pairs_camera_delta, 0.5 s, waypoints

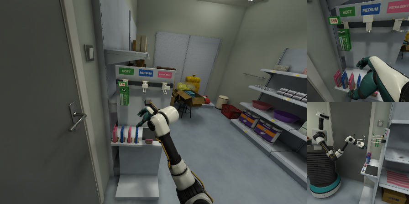R -82 103 636, -72 56 41, 4 -55 83, 76, tips 15 1 124, 24 92 125, 7 92 125, -10 40 66, -21 39 59. Base. Head -35 16. Camera 602, 10 -91 -41

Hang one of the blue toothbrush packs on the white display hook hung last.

position x=+9 y=+118 z=+143 rotation rx=-8.8 ry=-20.2 rz=+26.1 grip=-1 thumb thumb_x=+0 thumb_y=+0 thumb_z=+0 index index_x=+0 index_y=+0 index_z=+0 middle middle_x=+0 middle_y=+0 middle_z=+0 ring ring_x=+0 ring_y=+0 ring_z=+0 little little_x=+0 little_y=+0 little_z=-1 | base forward=+0 left=+0 turn_left=+0.0 | head pan=+0.1 tilt=+0.0
